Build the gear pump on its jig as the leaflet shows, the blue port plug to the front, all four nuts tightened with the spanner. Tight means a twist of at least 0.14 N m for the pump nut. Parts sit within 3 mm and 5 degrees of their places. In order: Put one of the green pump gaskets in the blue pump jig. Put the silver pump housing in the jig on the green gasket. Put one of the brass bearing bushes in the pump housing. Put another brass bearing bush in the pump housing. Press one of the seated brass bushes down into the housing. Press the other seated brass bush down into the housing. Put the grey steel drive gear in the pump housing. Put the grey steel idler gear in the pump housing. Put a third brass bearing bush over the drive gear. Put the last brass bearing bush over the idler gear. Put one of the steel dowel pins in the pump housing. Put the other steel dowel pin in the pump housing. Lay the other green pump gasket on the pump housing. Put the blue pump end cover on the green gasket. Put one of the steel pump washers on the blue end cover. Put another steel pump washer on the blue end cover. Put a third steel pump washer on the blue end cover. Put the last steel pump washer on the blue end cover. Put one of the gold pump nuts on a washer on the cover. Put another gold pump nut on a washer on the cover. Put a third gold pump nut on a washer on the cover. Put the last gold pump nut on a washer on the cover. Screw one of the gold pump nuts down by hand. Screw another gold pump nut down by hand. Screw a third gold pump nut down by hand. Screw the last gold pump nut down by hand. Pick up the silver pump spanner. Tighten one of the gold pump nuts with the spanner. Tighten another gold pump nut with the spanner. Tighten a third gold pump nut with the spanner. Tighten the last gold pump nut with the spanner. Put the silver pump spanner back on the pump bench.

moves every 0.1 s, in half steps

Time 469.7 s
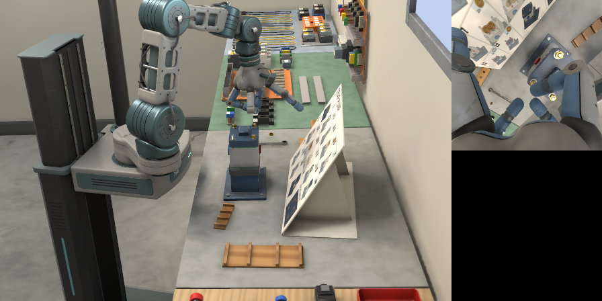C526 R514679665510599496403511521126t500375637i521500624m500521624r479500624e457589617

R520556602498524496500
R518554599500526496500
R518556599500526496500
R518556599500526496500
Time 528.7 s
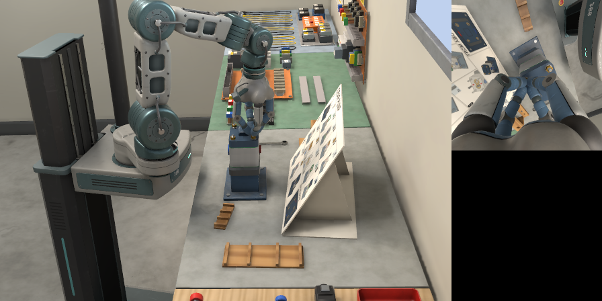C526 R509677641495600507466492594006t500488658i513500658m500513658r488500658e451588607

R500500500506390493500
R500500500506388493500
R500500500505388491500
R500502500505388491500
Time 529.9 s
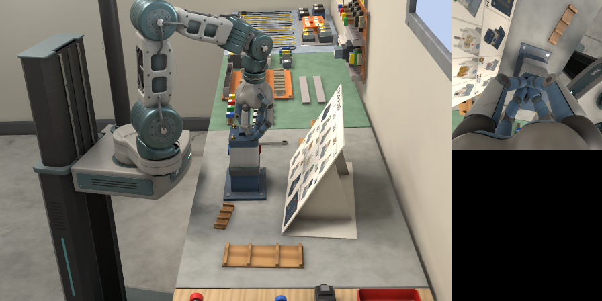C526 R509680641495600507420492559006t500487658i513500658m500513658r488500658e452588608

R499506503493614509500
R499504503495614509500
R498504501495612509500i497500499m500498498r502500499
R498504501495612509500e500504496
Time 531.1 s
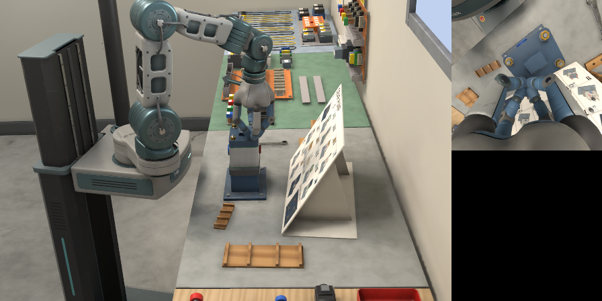C526 R509680641495600507600505502005t500488658i512500658m500512658r487500658e452588608

R501506502495612509500r505500498
R500504500495614509500
R498504501494614507500r505500498
R499506503494612507500
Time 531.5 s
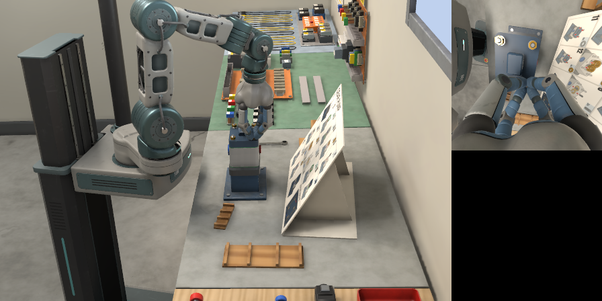C526 R509680641495600507568508427004t500489658i512500658m500512658r488500658e452588608

R501504502495612509500t500502498m500497499
R500504500495614509500
R498506501495614509500r505500498
R498504501494614507500i497500498r505500497e500504496
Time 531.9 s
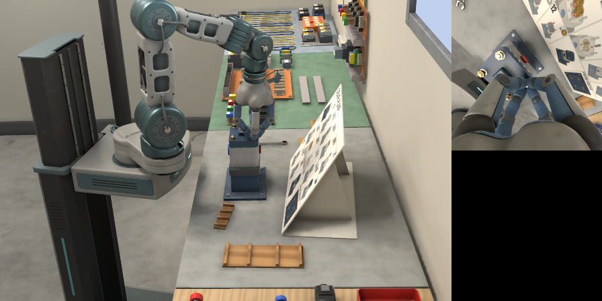C526 R509680641495600507492507401004t500489657i511500658m500512658r488500658e452588608

R498504501495612509500t500501500
R498504501494604507500m500496498
R501506502496568506500t500501500
Ri498500499
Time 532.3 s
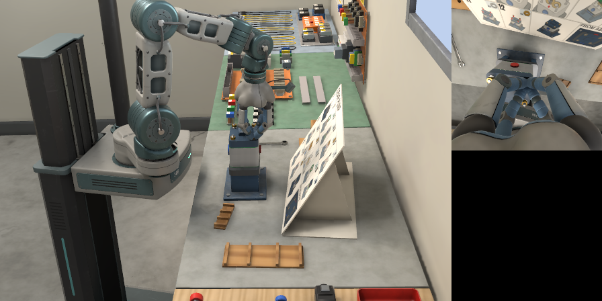C526 R509680641495600506431501428004t500490657i511500657m500512658r489500657e452588608

Rt500499500
hold
R498502501502492499500r503500498
R498490501503452497500m500496499r503500499
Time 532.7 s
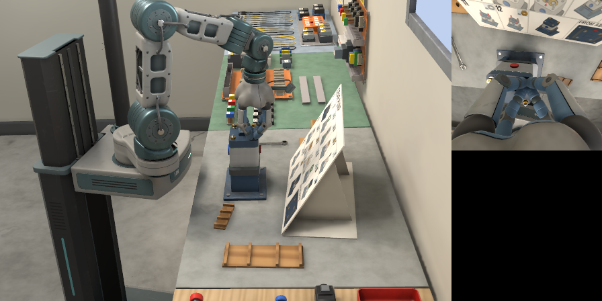C526 R509680641495600507431501428004t500489657i511500657m500512657r489500657e452588608

R498478501504408494500t500500501r502500499
R501482502506386493500i499500499m500498499r501500500
R500492500508382492500t500499500i501500500m500500499r499500500
R500500500508382492500m500500499r499500500
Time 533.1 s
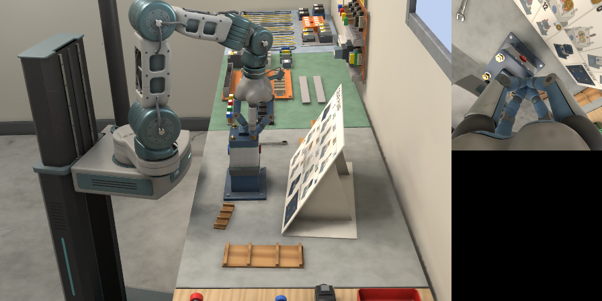C526 R509677641495600507500507400006t500487658i512500657m500512658r489500657e451588607

R500500500505382491500t500500499r499500500
R500500500505382491500t500501500i499500500
R500500500505382491500
R500500500506382493500
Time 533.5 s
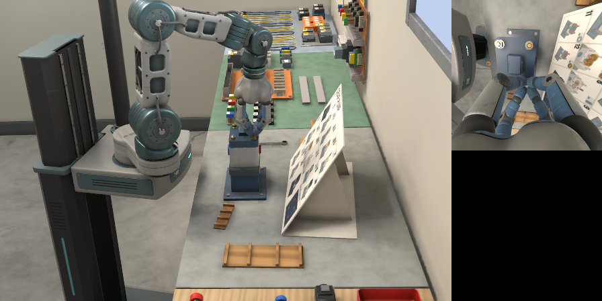C526 R509677641495600507577508437007t500487658i513500658m500513658r488500657e451588607

R500500500506382493500
R502500499506382493500
R500500500507382491500
R500500500507382491500
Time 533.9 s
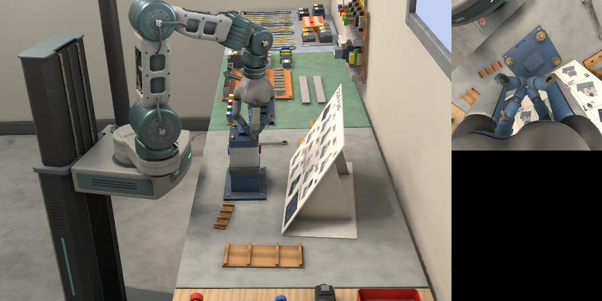C526 R509677641495600507598504519007t500487658i513500658m500513658r488500657e451588607

R500500500505382491500
R500500500506382493500
R500500500506382493500
R500500500505382491500
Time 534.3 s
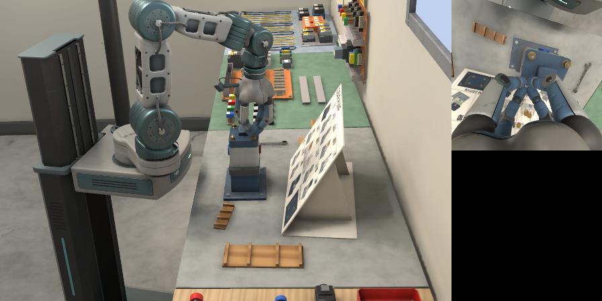C526 R509677641495600507548496588007t500487658i513500658m500513658r488500657e451588607

R500500500505382491500
R501500502505382491500
R500500500505382491500
R500500500505382491500
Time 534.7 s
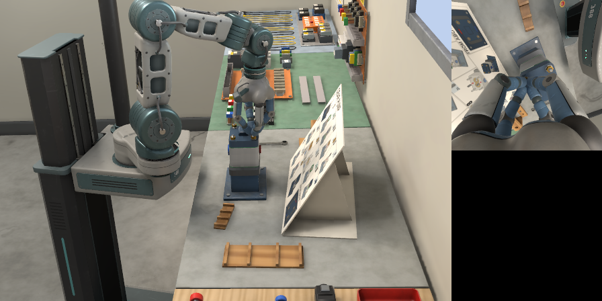C526 R509677641495600507463492593007t500487658i513500658m500513658r488500657e451588608

R500502500506382493500
R500510500508382492500
R500518500506398493500
R500516500501478497500
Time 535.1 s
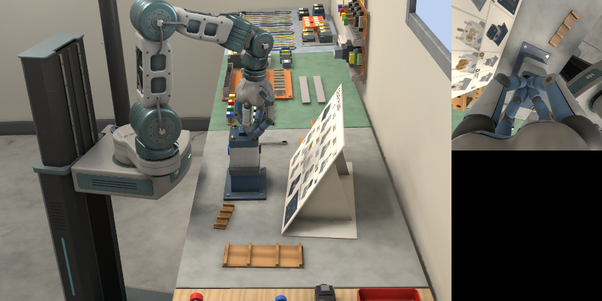C526 R509679641494600507407492535007t500487658i513500658m500513658r488500657e452588608

R500512500497566503500
R500508500494610507500
R498504501493618509500t500501499
R498504501493620509500t500502499r501500500
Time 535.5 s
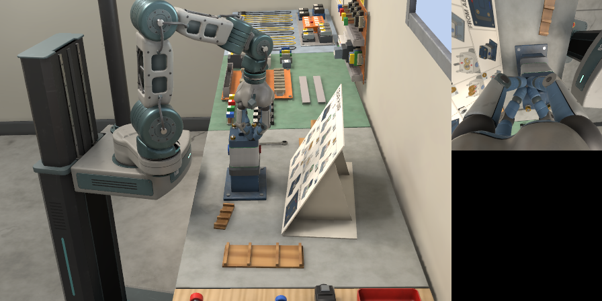C526 R509680641495600507446492584007t500487658i513500658m500513658r487500657e452588608

R498504501495620509500i498500499
R498502501494620507500i497500499
R499502503493620509500t500504498i493500497m500494497r506500497
R499504503493620509500t500505497i492500496m500492496r509500495e505504496
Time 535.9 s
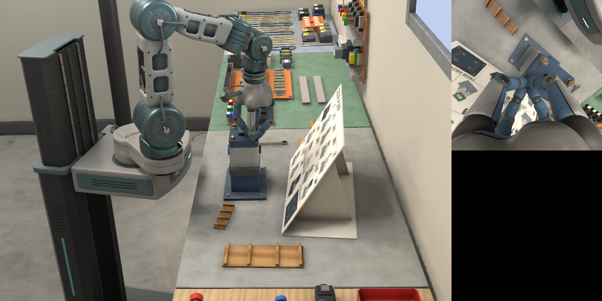C526 R509680641495600507531495595006t500487658i512500657m500512657r487500658e452588608

R500504500495620509500
R498502501496620506500r507500497
R501504502495620509500t500503499r505500498
R498504501495620509500
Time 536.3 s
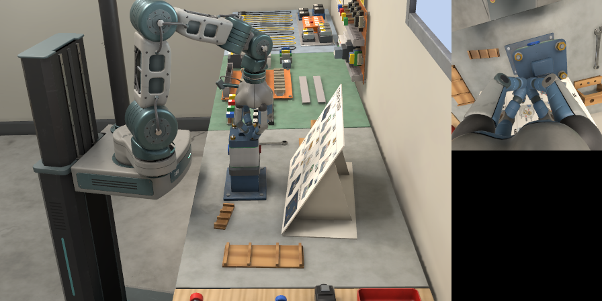C526 R509680641495600506593502537002t500489656i510500656m500509656r489500656e452588608

R498504501495620509500m500496498
R500506500495620509500m500495498
R500506500496620511500i496500498
R497506499495620509500
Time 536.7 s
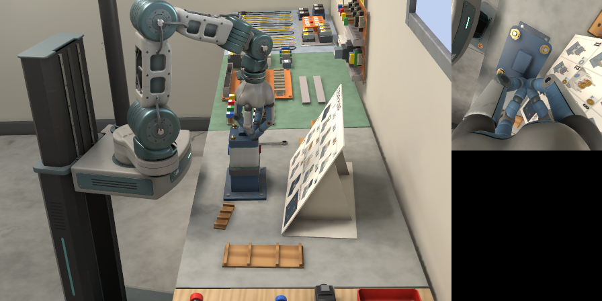C526 R509680641495600507587507452001t500490656i509500656m500510656r491500656e452588608

R497506499495620509500i497500499m500495497
R498506501495620509500
R499506503493620509500
R499506503493620509500
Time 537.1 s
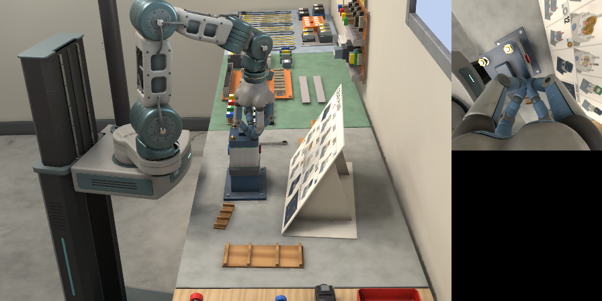C526 R509680641495600507518507402000t500490656i509500656m500509656r491500656e452588608

R498506501495620509500
R498506501495620509500i496500498
R498506501495610509500
R498506501496570506500
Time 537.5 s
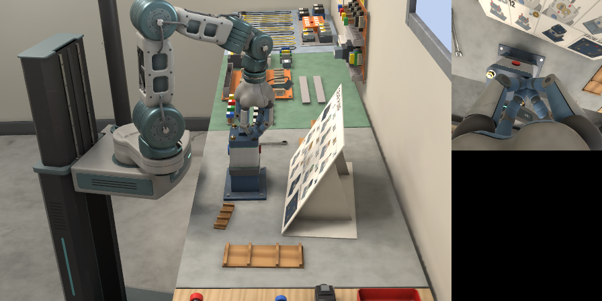C526 R509680641495600507438502422000t500490656i509500656m500509655r491500656e452588608

R499506503499528503500t500502499
hold
Rr505500497
R498504501500492500500
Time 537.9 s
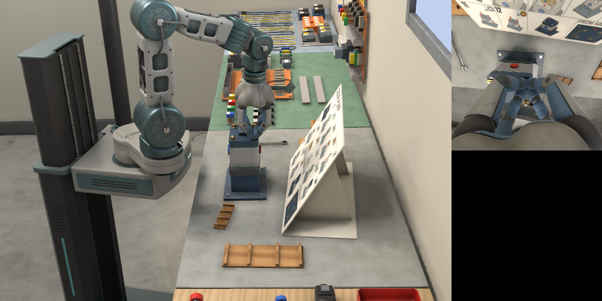C526 R509680641495600507428501430000t500491656i509500656m500510656r490500656e452588608

R498492501501450497500
R498480501504406494500t500502499
R499482503508384492500i495500497r506500497
R499492503508380492500i493500496m500493497r507500496
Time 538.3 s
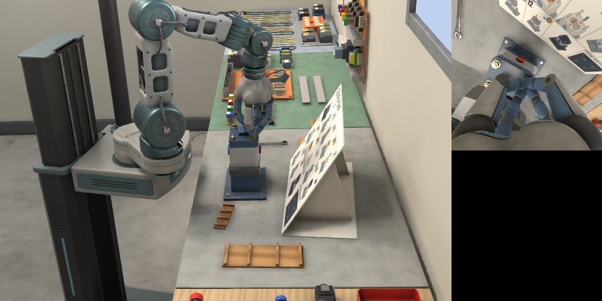C526 R509677641495600507478506403001t500490656i510500657m500510656r489500656e451588608

R502500504505384491500t500499501i499500500m500500501r501500500
R502500504502426495500t500502499i494500497m500496498r505500497
Rt500499501i500500501m500500501r500500501
R500500500500496500500
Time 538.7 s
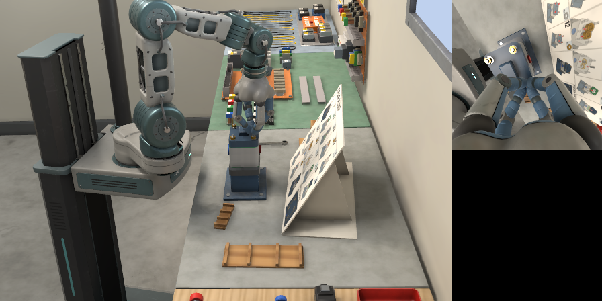C526 R509677642495600506533508406004t500489657i512500658m500512657r488500657e451588608

hold
Ri499500499
R500500500500486500500
R500500500503442497500
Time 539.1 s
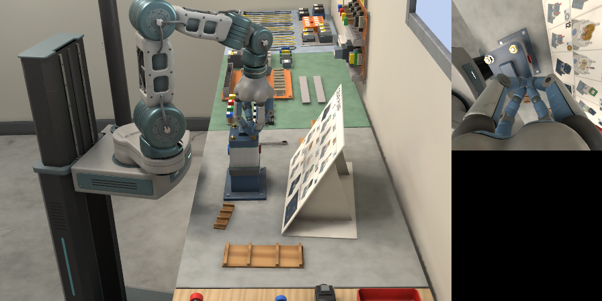C526 R509677642495600506537508407006t500488658i513500658m500512658r487500658e451588608

R500500500506404493500
R500500500506388493500
R500500504506384493500
R502498510504384494500
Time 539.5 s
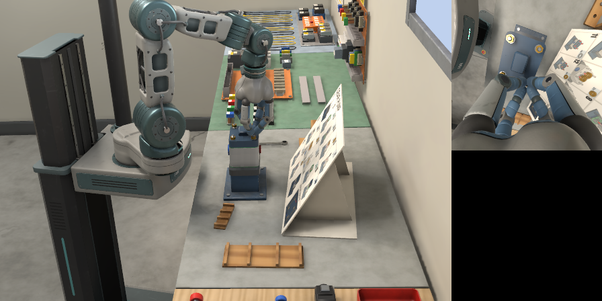C526 R509677642495600506591507460005t500488658i513500658m500512658r487500658e451588608

R502498514503384492500
R500498520502384495500
R499498524500384496500
R501498528501384497500
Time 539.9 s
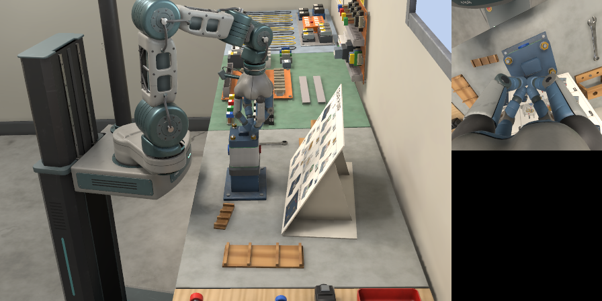C526 R509676646495600503590503544005t500488658i513500658m500512658r487500658e454588610

R503498532501384497500
R503498532499384498500
R502500534500382500500
R501502532501384502500
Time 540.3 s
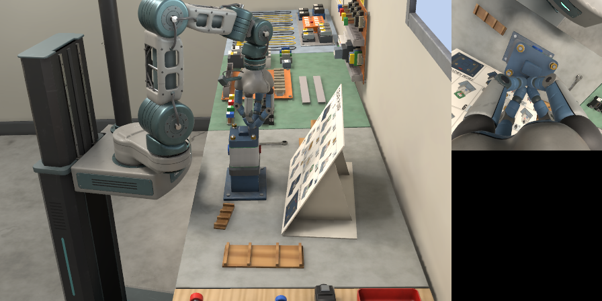C526 R509676653494600499525502597005t500488658i513500658m500512658r487500658e458588613

R502502530501384502500
R501502528502384504500
R500504526502384506500
R500504520502384506500
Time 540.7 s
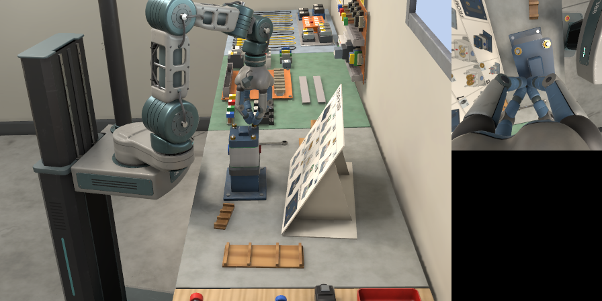C526 R510677659494600495443500582005t500488658i513500658m500512658r487500658e462588618

R500502515504384505500
R501500508505384507500
R502502504506384508500
R500508500508384508500
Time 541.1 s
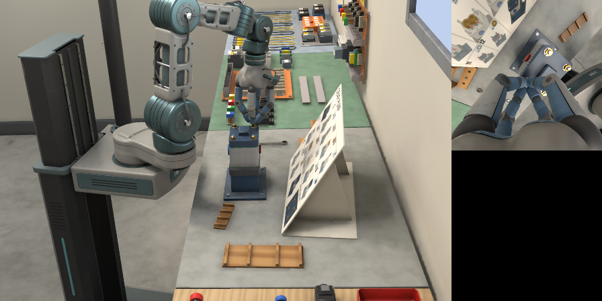C526 R510677661494600493401494510005t500488658i513500658m500512658r487500658e463588620

R500514500506412504500
R499516498500498500500
R500512500496578495500
R500508500494612492500
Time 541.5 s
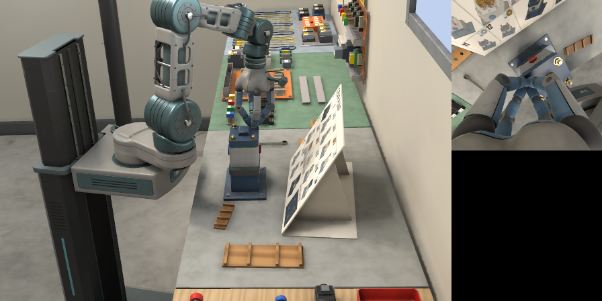C526 R510680661494600494400494500005t500488658i513500658m500512658r487500658e464588620

R497506499492616492500m500499499r502500499
R497506499493618494500i498500499
R499506498493618494500t500501499
R497506499492618492500r503500498
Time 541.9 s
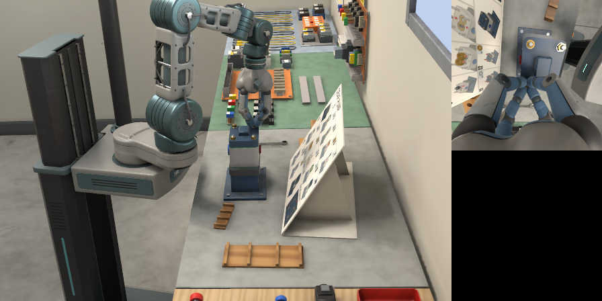C526 R510680661494600494434501575006t500488658i513500658m500512658r487500658e464588620

R497506499492618492500i498500499
R499506498493618494500i497500499m500498499e504506498
R499504498493618494500t500502499r504500498
R497504499493618494500r504500498
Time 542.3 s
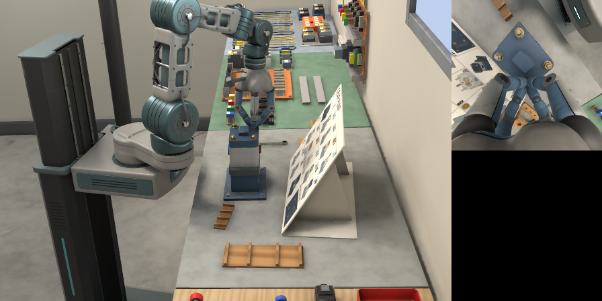C526 R510680661495600494515507599006t500488657i512500658m500512658r487500658e464589620

R498506501493618494500t500502500r505500498
R497506499493616494500t500502500
R497504499492616492500i496500499m500497499
R497506499492618492500t500504498i493500497m500493497r508500496
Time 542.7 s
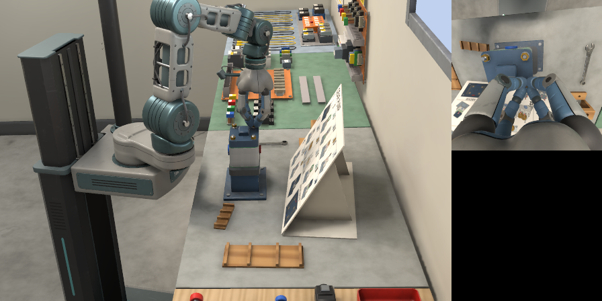C526 R510680661494600493584508553005t500488658i512500658m500513658r487500658e464589620

R499506498494618492500i492500496m500492496
R499506498495618493500t500502498i495500497m500494497r505500497
R499506498493618494500i497500498
R499506498493618494500m500496498
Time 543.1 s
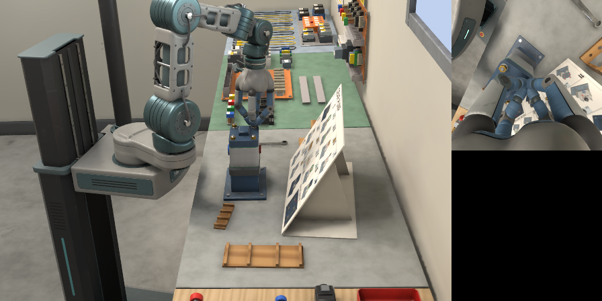C526 R510680661494600494595503470001t500490656i509500656m500510656r491500655e464588620

R497506497492618492500t500503499i495500497m500494497r505500498
R497506497492618492500t500503499r505500498
R497506499493618494500
R497506499493618494500
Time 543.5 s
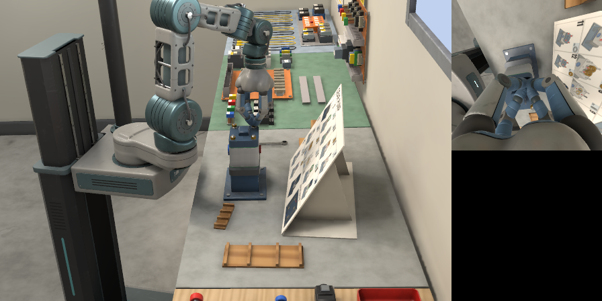C526 R510680661494600494540496408000t500490656i509500656m500509656r492500655e464588620

R497506499493618494500i494500497e501506497
R497508497492618492500i495500498
R497508497495602493500
R497508499497560497500
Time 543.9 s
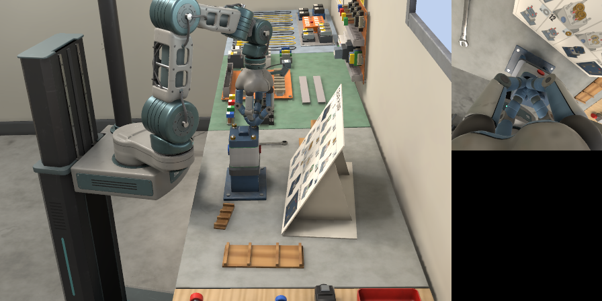C526 R510680661495600494460492409002t500488657i510500656m500509656r491500656e464589620

hold
hold
R497494499502452504500
R497482499505404507500m500496498
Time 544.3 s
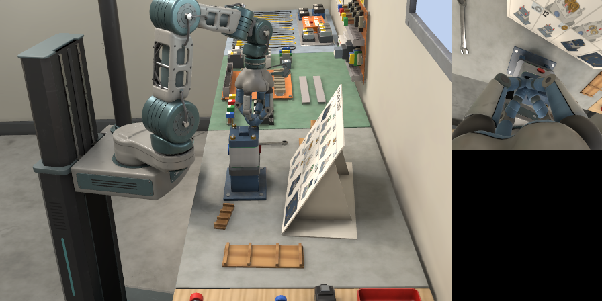C526 R510679661494600493464492407002t500488657i510500656m500509656r490500656e464589620

R500484500508384508500i494500497m500495498
R500492500508384508500t500500501i502500501m500502501r499500501
R500500500506386508500r499500501
R500500500504426505500t500501500
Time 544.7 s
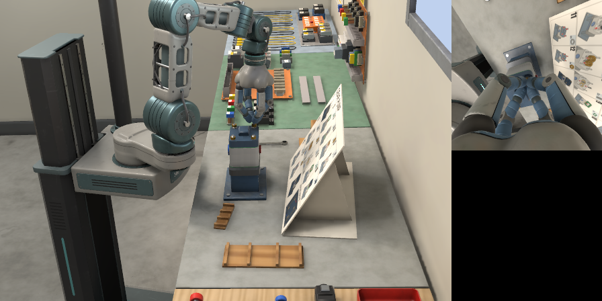C526 R510677661494600494547497412006t500487658i512500658m500512657r488500657e463589619

hold
hold
R500500500503454503500
R500500500505408507500
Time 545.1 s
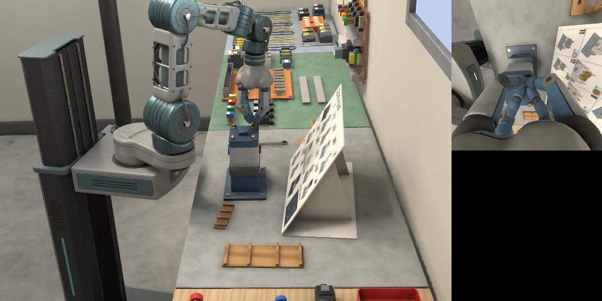C526 R510677661494600494567499426006t500487658i512500658m500512657r488500658e463589619

R502500499505390507500
R502500499505388507500
R500500500508388508500
R500500500508388508500
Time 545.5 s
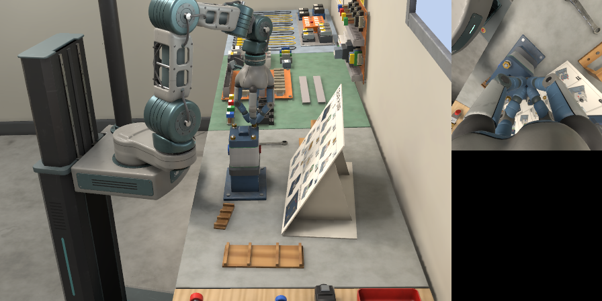C526 R510677661494600494600506499006t500487658i512500658m500512657r488500658e463589619

R500500500508388508500
R498500501505388507500
R500500500505388507500
R500500500507388506500
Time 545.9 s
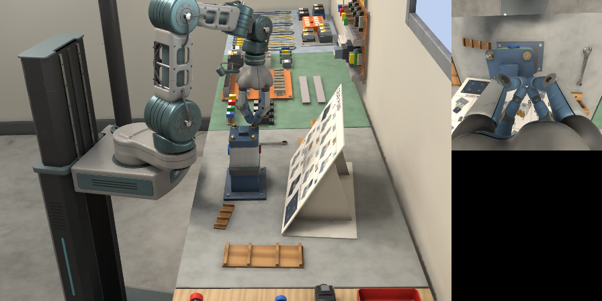C526 R510677661494600494568509573006t500487658i512500658m500512657r488500658e463589619

R500500500508388508500
R500500500506388508500
R500500500505388507500
R500500500507388506500
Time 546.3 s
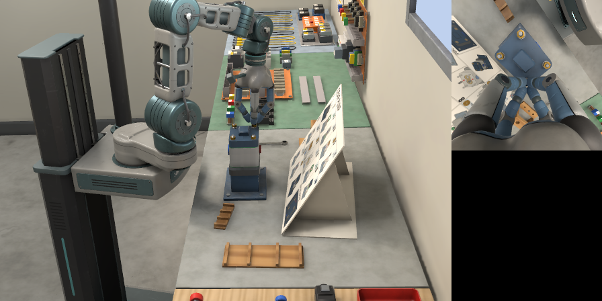C526 R510677661494600494491506599006t500487658i512500658m500512657r488500658e463588619

R500500500507388506500
R500500500505388507500
R500500500506388508500
R500500500508388508500
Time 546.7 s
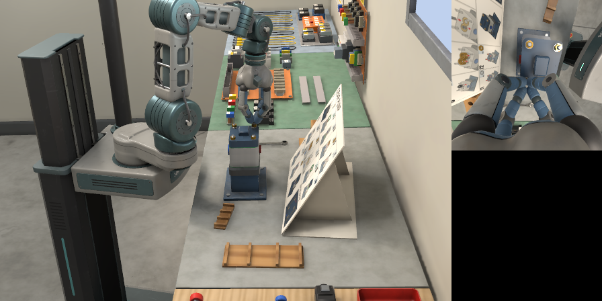C526 R510677661494600493420499560006t500487658i512500658m500512657r488500658e463588619

R500500500507388506500
R500502500507388506500
R498508501508388508500
R500514500505402507500
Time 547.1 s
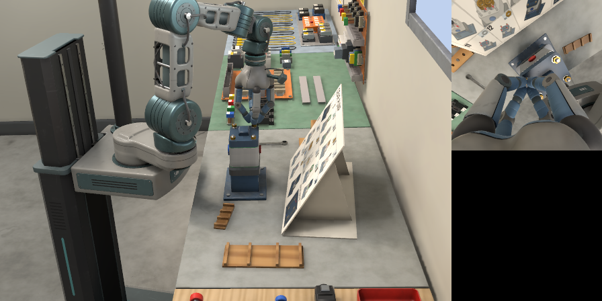C526 R510678661494600494402493481006t500487658i512500658m500512657r488500658e463588619

R500516500500480500500
R500514500496562495500
R499508498495604493500
R497506499493612494500i499500500m500499500
